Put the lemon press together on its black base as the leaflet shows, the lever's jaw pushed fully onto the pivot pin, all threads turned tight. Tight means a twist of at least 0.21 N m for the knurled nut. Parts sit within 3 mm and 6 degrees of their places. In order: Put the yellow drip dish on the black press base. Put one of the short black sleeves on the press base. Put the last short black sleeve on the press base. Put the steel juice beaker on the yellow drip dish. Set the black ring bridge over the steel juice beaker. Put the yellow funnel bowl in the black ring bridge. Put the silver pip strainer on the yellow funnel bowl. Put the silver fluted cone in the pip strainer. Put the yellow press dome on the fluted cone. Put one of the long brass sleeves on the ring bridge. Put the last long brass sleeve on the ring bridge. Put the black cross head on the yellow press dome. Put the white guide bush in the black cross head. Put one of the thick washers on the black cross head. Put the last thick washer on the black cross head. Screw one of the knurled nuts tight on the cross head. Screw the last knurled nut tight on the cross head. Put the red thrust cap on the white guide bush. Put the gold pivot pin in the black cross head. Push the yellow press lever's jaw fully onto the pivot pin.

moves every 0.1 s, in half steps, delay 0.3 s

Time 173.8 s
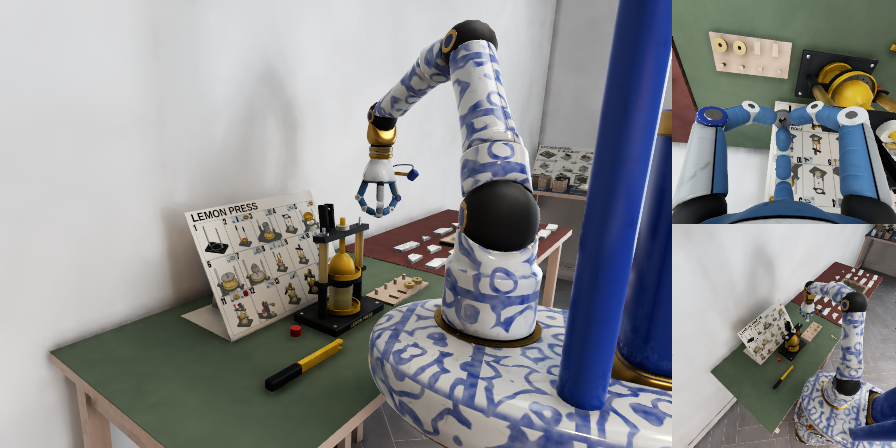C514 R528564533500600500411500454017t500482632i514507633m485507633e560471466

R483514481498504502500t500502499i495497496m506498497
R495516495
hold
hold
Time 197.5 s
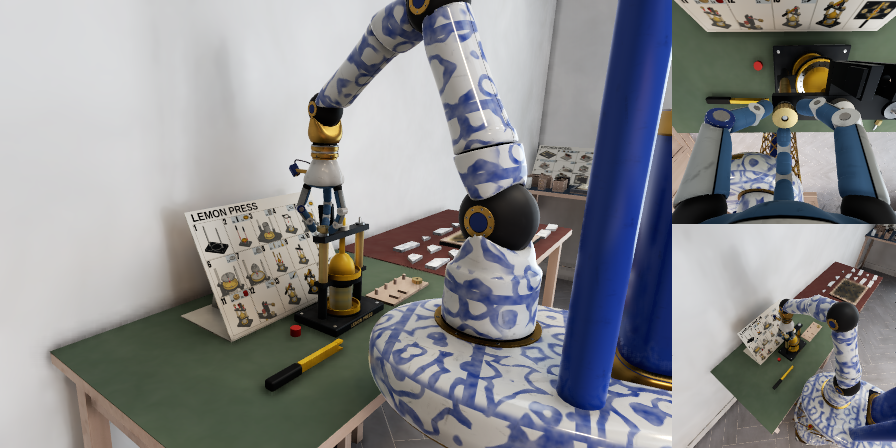C514 R495562494500600500589500545033t500477647i522512647m478512646e539459438

R500502500500390500500
R502500500500390500500
R500500500502390500500
R500498500502390500500
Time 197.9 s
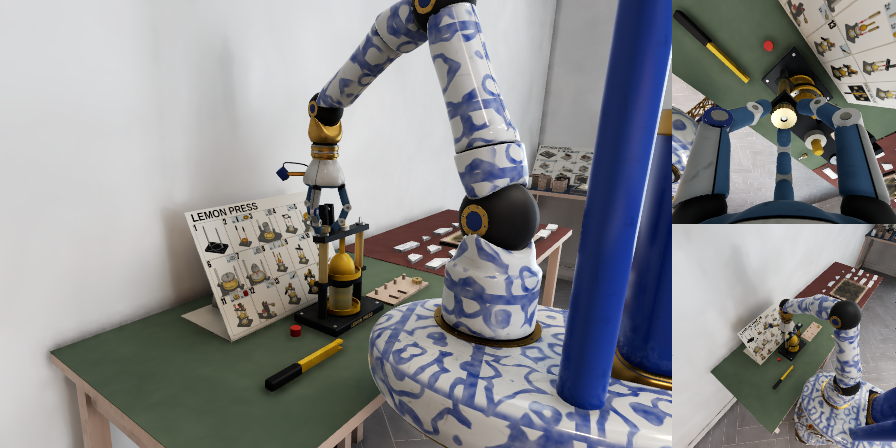C514 R495562494499600500527500596034t500475647i522513647m478513646e542459440

R500498500500390498500
R500500500500390498500
R500500500500390500500
R500500500500390500500e516504513
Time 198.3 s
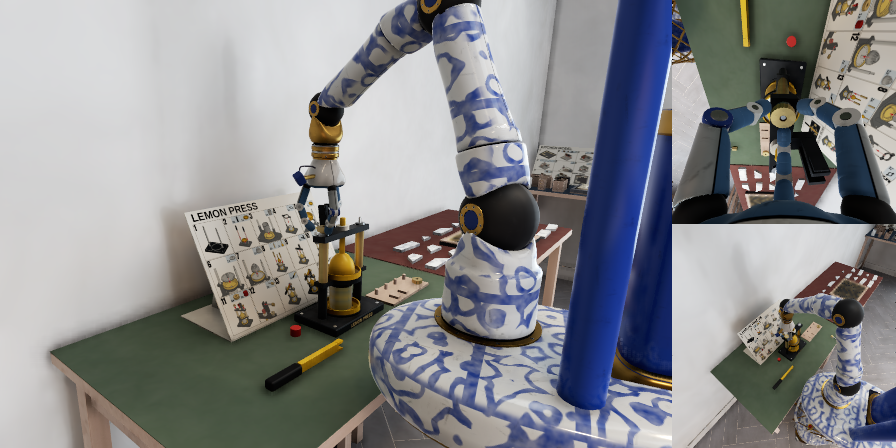C514 R495562494499600500446500584034t500475647i522513647m478513646e544459442

R500500500500390500500
R500500502500390500500
R500500500502390500500
R500500500502390500500
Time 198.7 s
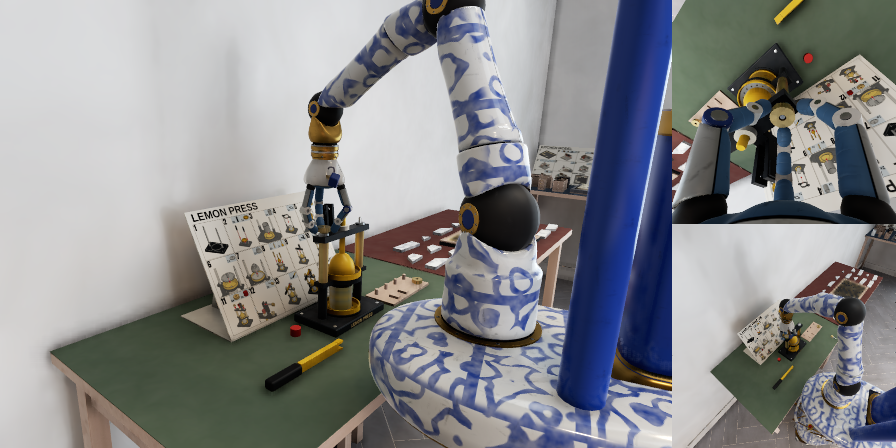C514 R495562494500600500402500517034t500475647i522513647m478513646e546459444

R500500500500390500500
R500500500500390500500
R502500500502390500500e519504519
R500500498502390498500
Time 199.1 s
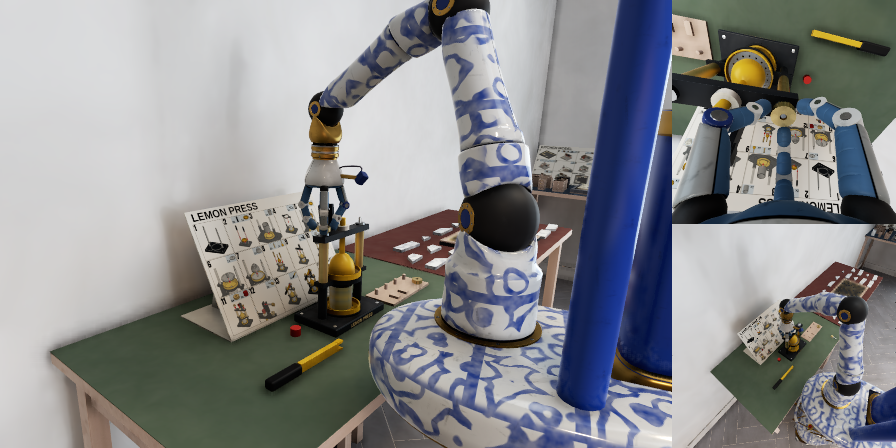C514 R495562494499600500421499439034t500475647i522513647m478513646e549460446

R500500500500390498500
R500500500500394500500
R500500500500410500500
R500500500500430500500
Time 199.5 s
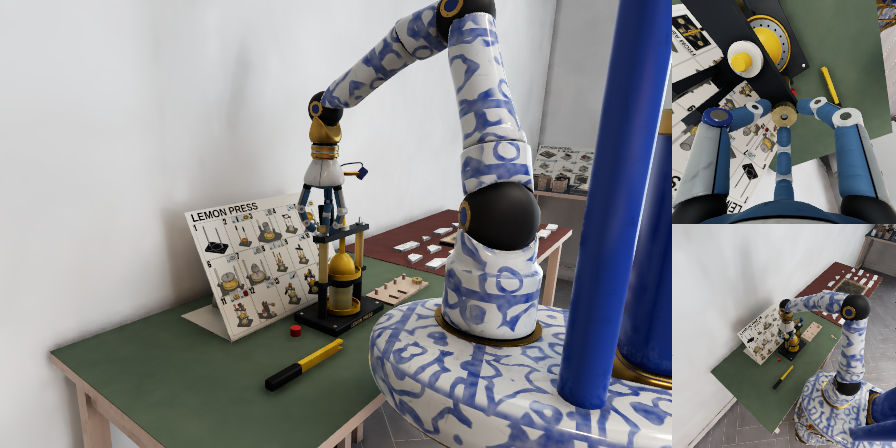C514 R495562494500600500492500400034t500475647i522513647m478513646e553461450

R500500500500460500500
hold
hold
hold
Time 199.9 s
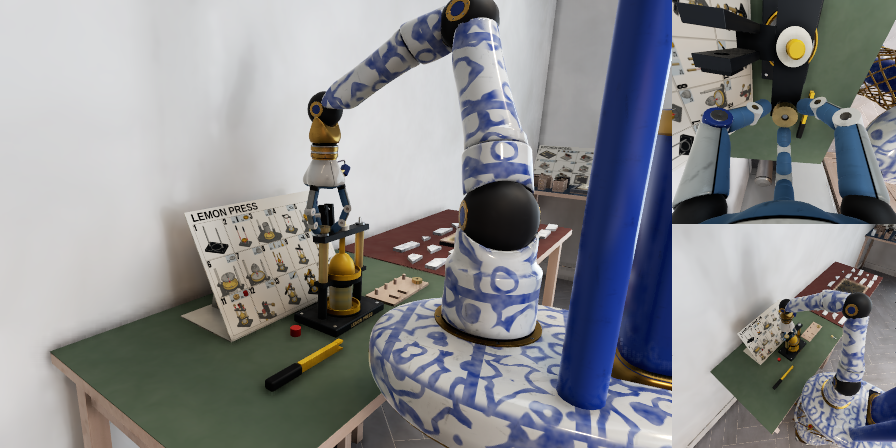C514 R495562494500600500551500414034t500475647i522513647m478513646e556462453

Rt500503500i497498500m502499500
Rt500505500i495497500m504498500
R500498500500502500500t500505500i495497500
R500500500500504500500t500505500i495497499m504498500
R500500500500512500500t500501500i499500499m504498500
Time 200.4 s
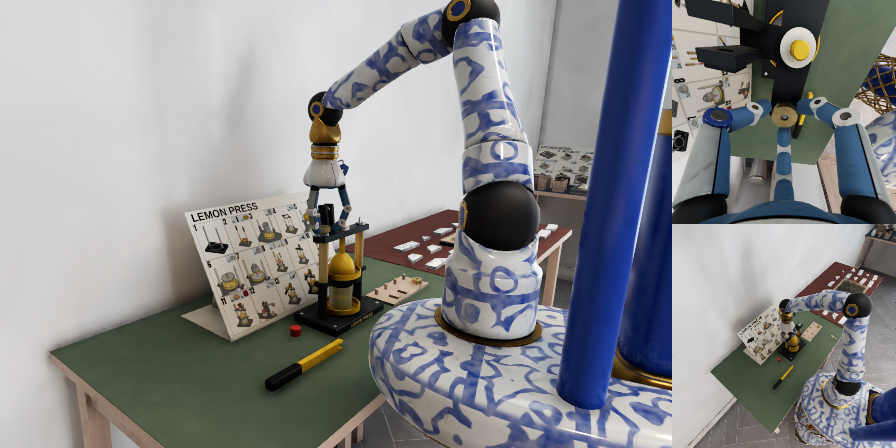C514 R495562494500600500553500415033t500475647i522512647m479512646e556462454

R500500500500524500500t500502499i497498499m501499500
R500500500500548500500t500507497i491495496m506496497
R500500500500572500500t500511495i485492493m511493494
R500500500500594500500
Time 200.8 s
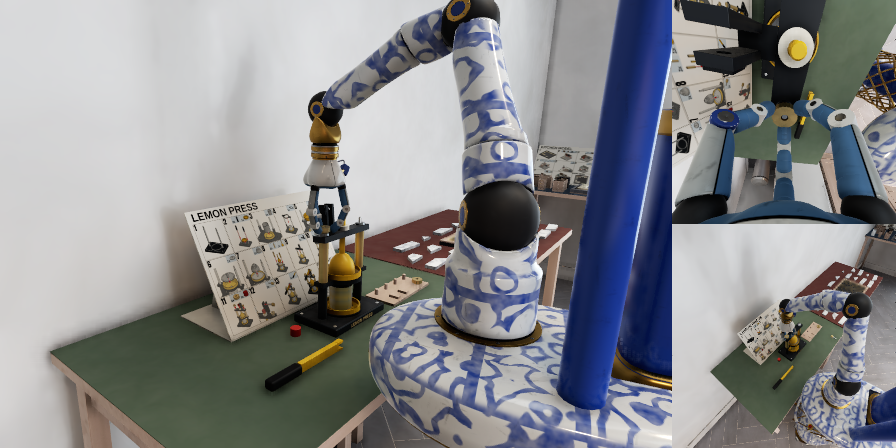C514 R495562494500600500549500413025t500480647i519510647m482511647e556462453

R500498500500606502500t500511495i485492493m512493494
R500498498500610502500t500512495i483491492m513493493
R500498498498612500500t500513494i482490490m514492492
R498498498498612500500i482491491m515492492
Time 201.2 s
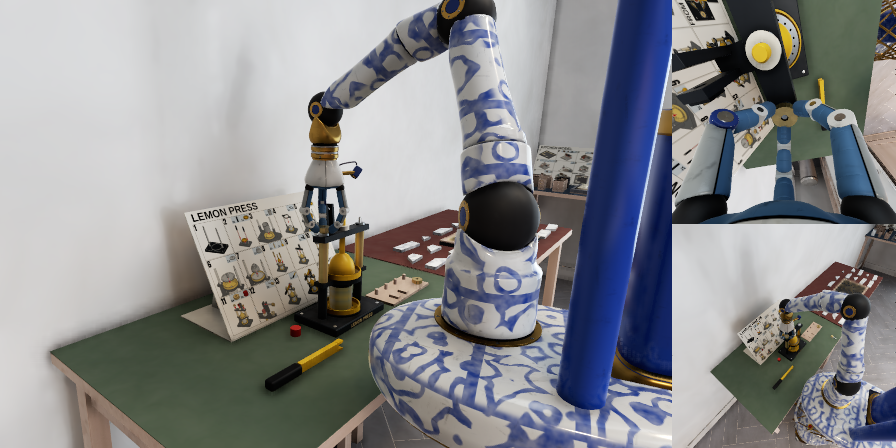C514 R495562494500600500500500400023t500481646i518510647m483510646e553461451

R498498498500612500500
R498498498500612500500m515493492e491498491
R498498498500612500500
R498498500500612502500
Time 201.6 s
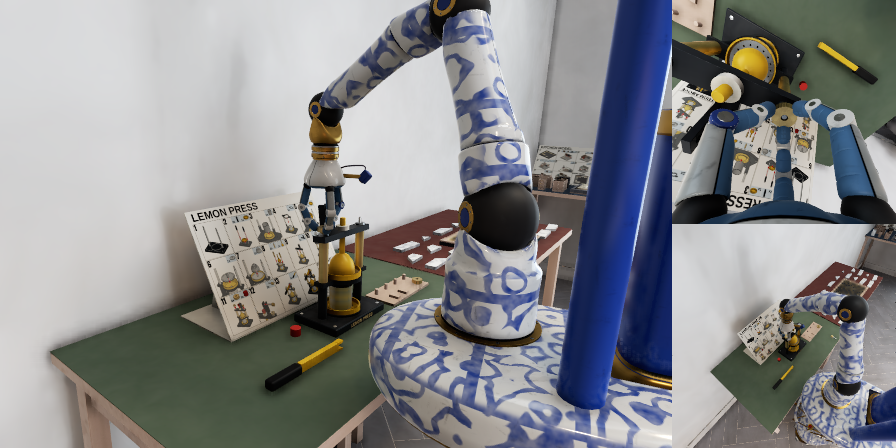C514 R495562494500600500425499433022t500480646i517509647m483509646e549460447

R498498500500612502500
R498498500498612500500
R496498499498612500500
R496498499500612500500
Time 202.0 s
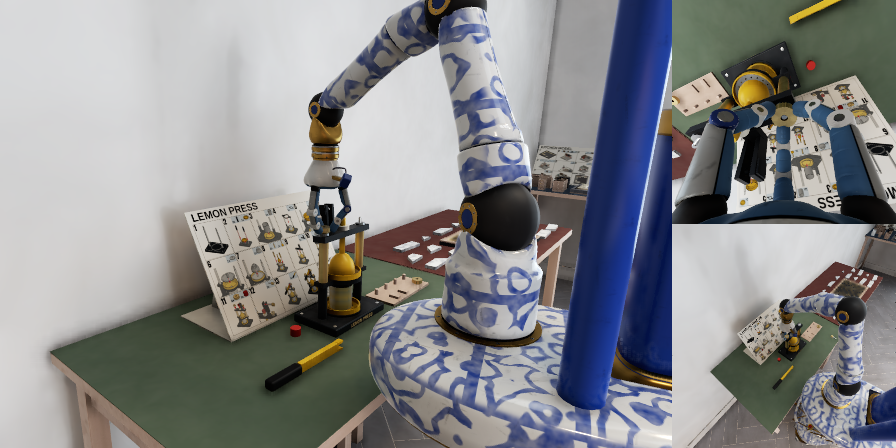C514 R496562494500600500401500512022t500480646i517509647m483509646e547459444

R496498499500612502500i484490491
R496498499500612502500
R498498500500612500500
R496498499500612500500
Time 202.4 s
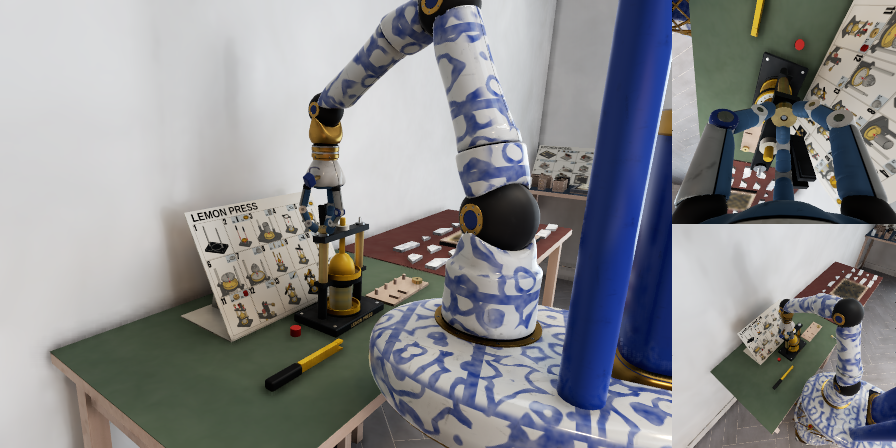C514 R496562494500600500443500582022t500481646i517510647m483509646e544459442

R496498499500612500500
R498498500500612500500m517494492
R498498502500610500500
R498498502500612500500e497500495
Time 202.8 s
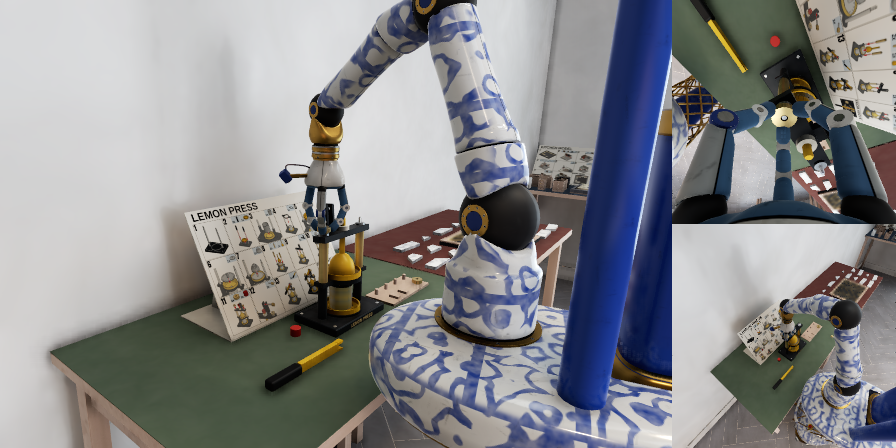C514 R496562494500600500524500597022t500481646i517510647m483509646e542459440

R498498502500612502500
R498498502500612502500
R498498502500608500500
R500498502498592500500
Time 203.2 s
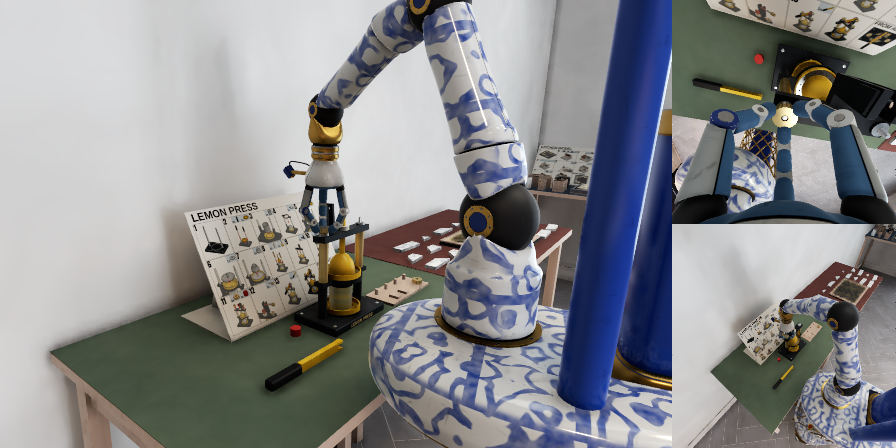C514 R495562494500600500588500547022t500481646i517510647m483510646e540459439

R500498500500570500500
R500498500500540500500m515491492
hold
hold
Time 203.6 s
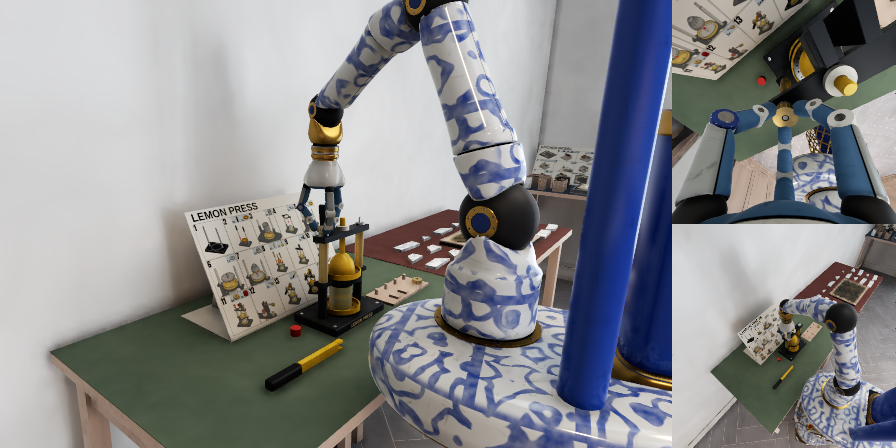C514 R495562494500600500596500471022t500482646i518510647m484511646e538459437

hold
hold
R500496500
Rt500508497i487493494m510494495
hold
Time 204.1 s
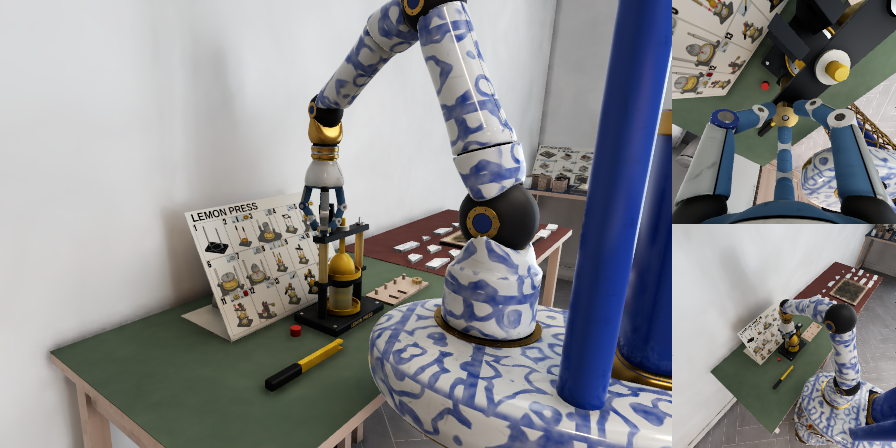C514 R495562494500600500589500455022t500482646i518510647m484510646e537459437

Ri486492493
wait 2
Rt500504498i493496497m505497498
R500496500500496500500t500501500i499500500m501500500
R500496500500484500500t500499500i501500500m499500500
R500498500500466500500t500498500i501500500m499501500
R500498500500440500500i502500499m499501499
R500500500500418500500t500497499i502501499m498502499
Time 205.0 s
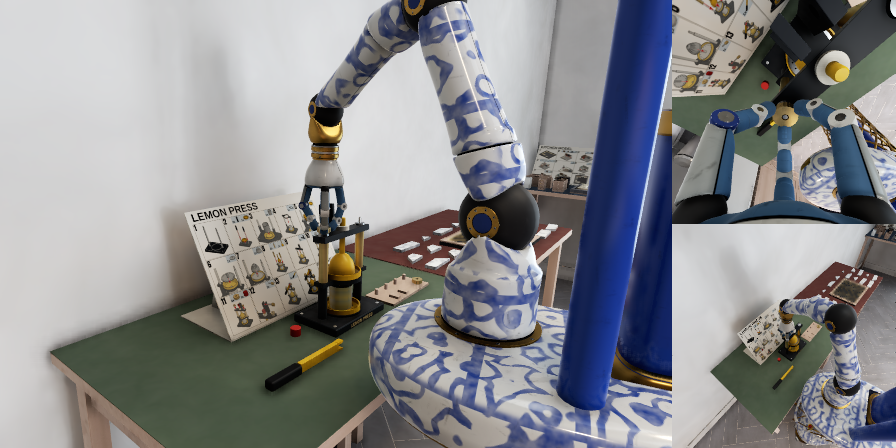C514 R495562494500600500591500458025t500480647i519511648m483511647e537459436

R500500502502402500500t500496500i503501499m497502499
R500500500502394500500
R500500498500392500500i501501500m499500500
R502500500500390500500
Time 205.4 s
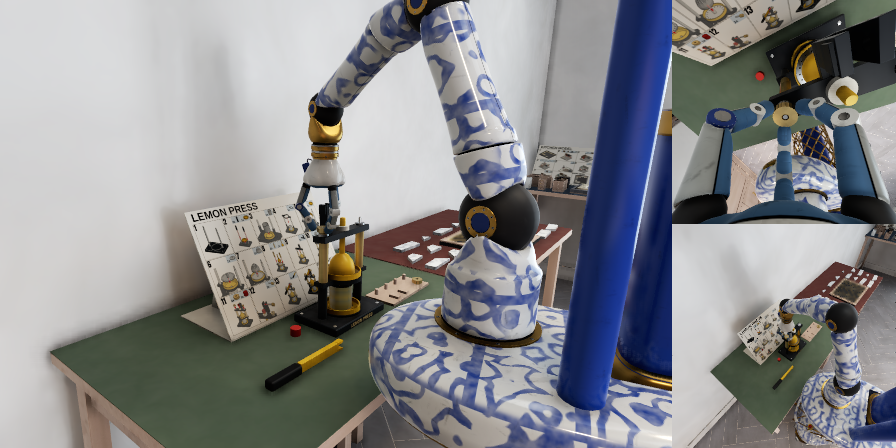C514 R495562494500600500600500506030t500477646i521512647m480512646e538459437

R502500502502390500500i499500500m500500501
R500500500502390500500e514500512
R500500498500390498500
R500500500500390498500
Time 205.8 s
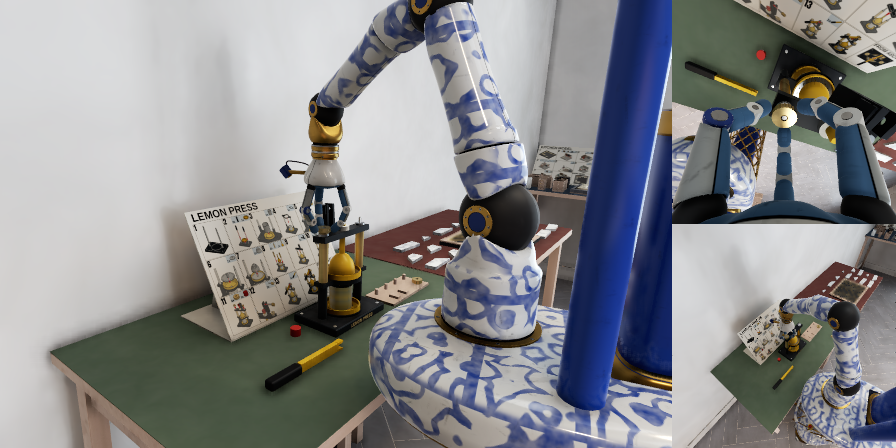C514 R495562494499600500563500578034t500475647i523513647m479513646e540459439

R500500500500390500500
R500498500500390500500
R500498500500390500500
R500500500500390500500
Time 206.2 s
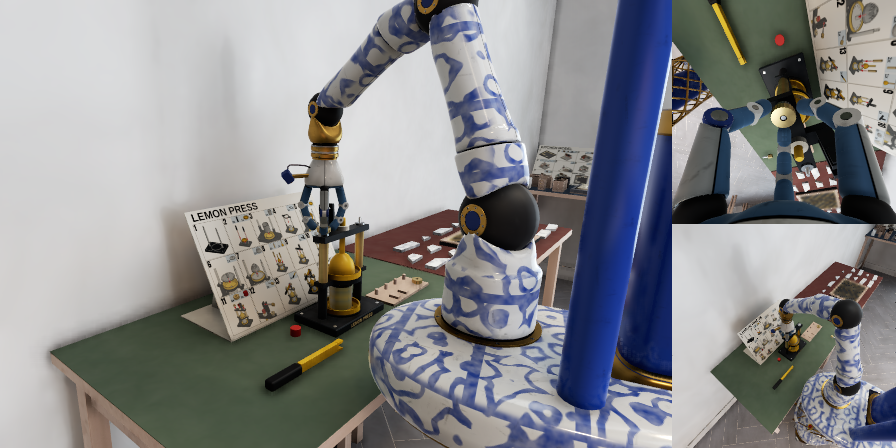C514 R495562494500600500485500599034t500475647i522512647m478513647e543459441

R500500500500390500500
R500500500502390500500e516502513
R500500500502390500500
R502500500500390498500
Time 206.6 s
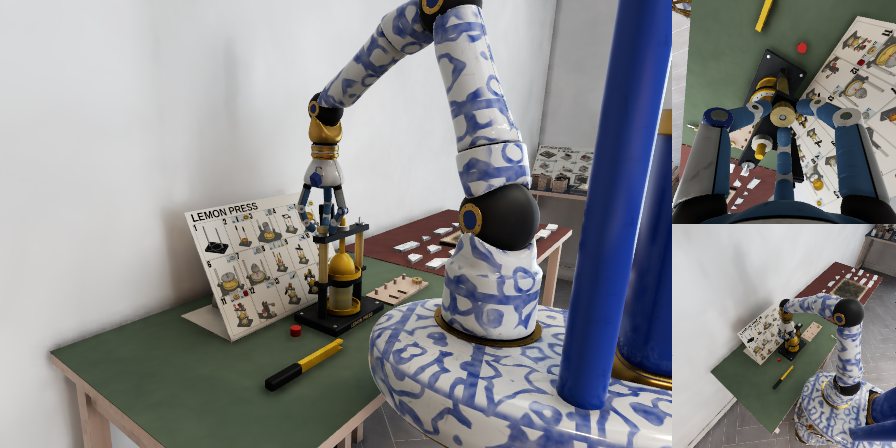C514 R495562494500600500417500556034t500475647i522512647m478513647e545459443

R500500500500390498500
R498500500500392500500
R500500500500390500500
R500500500500390500500
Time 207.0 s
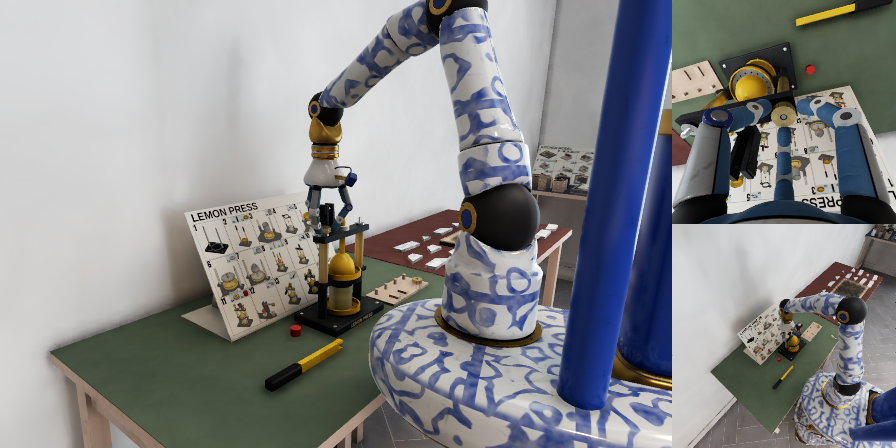C514 R495562494500600500403500476034t500475647i522512647m478513647e548459445

R500500500502390500500
R500500500502390500500e522506517
R502500500500392500500
R502500500500394500500
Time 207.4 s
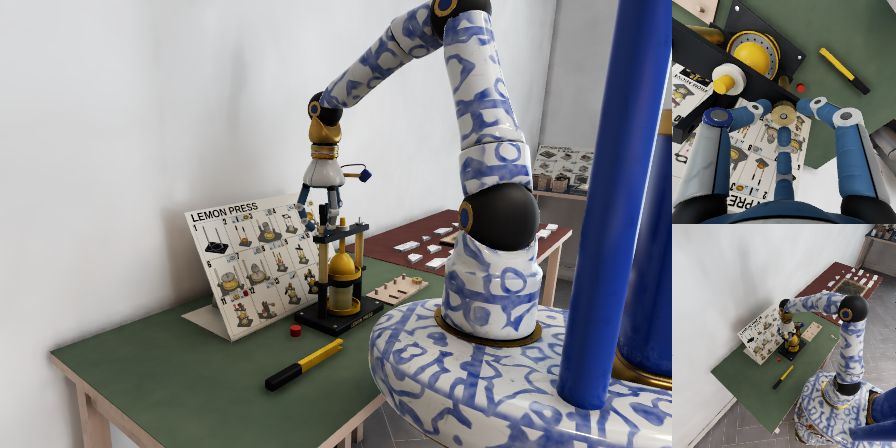C514 R495562494500600500452500412034t500475647i522512647m478513647e550460448

R500500500500410500500
R500500500500430500500
R500500500500460500500
hold
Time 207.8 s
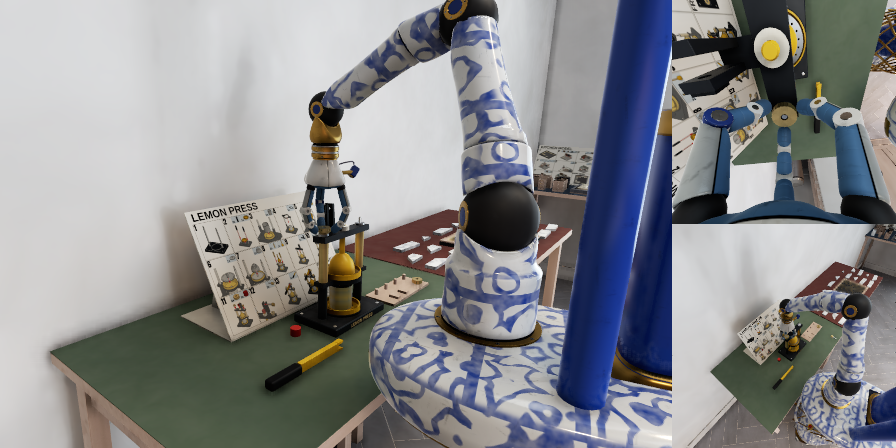C514 R495562494499600500530500405034t500475647i522512647m478513647e555462452

hold
hold
hold
hold
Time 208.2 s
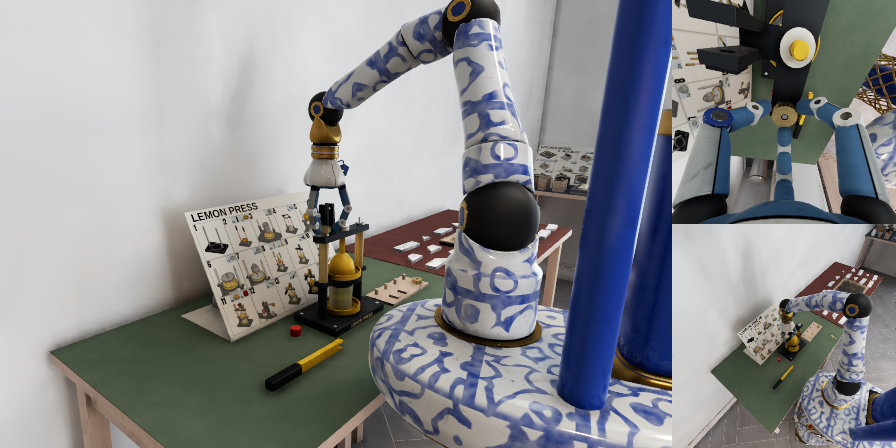C514 R495562494500600500552500415034t500475647i522512647m478513647e556462454

hold
R500500500
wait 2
Rt500505500i496498500m504497500
hold
R500500500500502500500t500505500i496498500m505497500
R500500500500504500500t500505500i495498500m505497500
R500500500500512500500t500503498i496498498m504498498
R500500500500524500500t500507496i490494495m510494495
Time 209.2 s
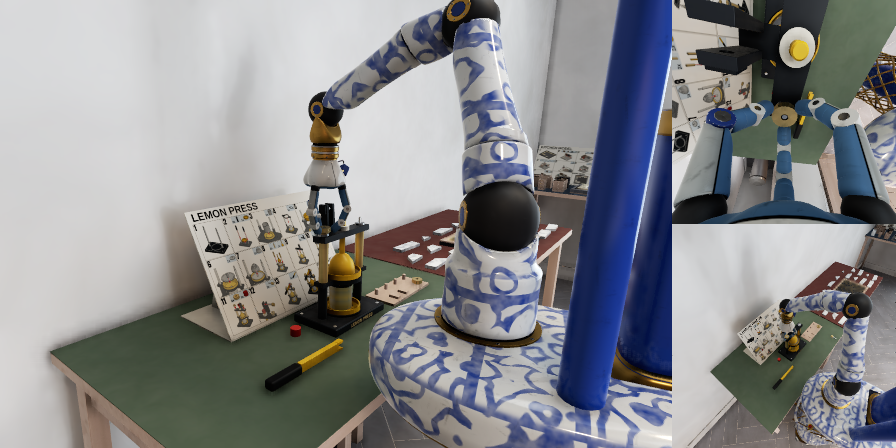C514 R495562494500600500552500415028t500479647i520511647m481511647e556462454

R500500500500548500500t500512494i485491492m515491491
R500500500500572500500t500513494i483491491m516490491
R500498500500592500500
R500498500500606500500i484492492m514490492
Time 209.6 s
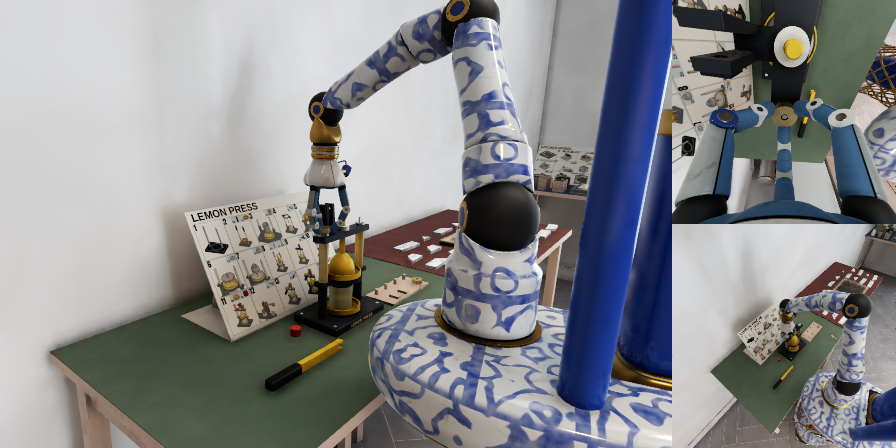C514 R495562494500600500543500410024t500480646i519510647m483510647e555462453

R500498500500610500500
R500498500500612500500
R500498498500612500500
R500498498500612502500
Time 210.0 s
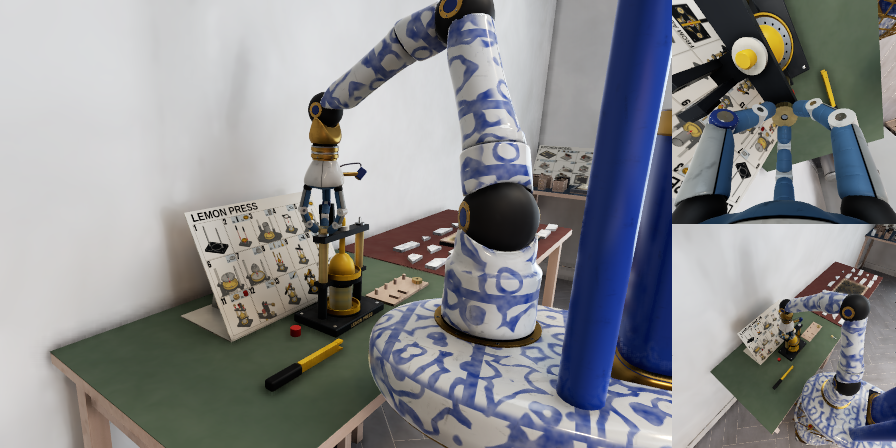C514 R495562494500600500479500402023t500481646i518509646m484510646e552461449

R500498498498612502500
R500498498498612500500
R498498498498612500500
R498498498500612500500e493498493
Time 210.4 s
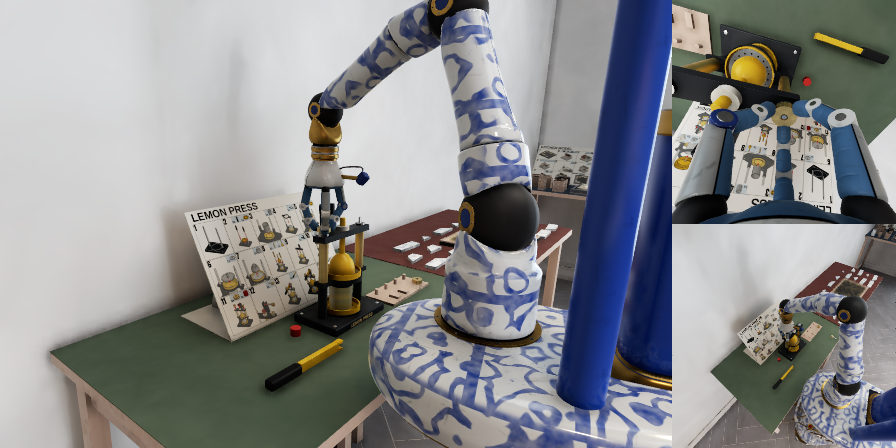C514 R495562494500600500413500451023t500481646i518509646m483509646e548460446

R498498498500612500500
R498498498500612502500
R498498498500612502500
R496498497498612500500
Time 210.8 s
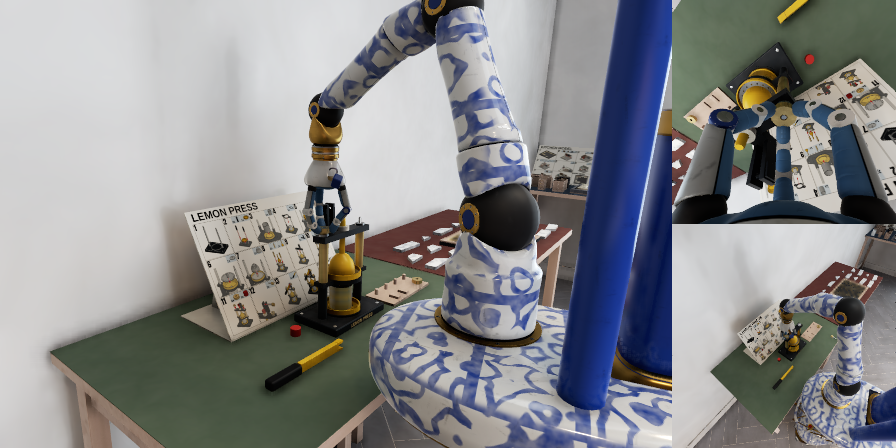C514 R496562494500600500405500533023t500480646i517509646m483509646e546459444

R496498499498612500500
R496498499500610502500m516492491
R496498499500610502500
R496498499500612500500
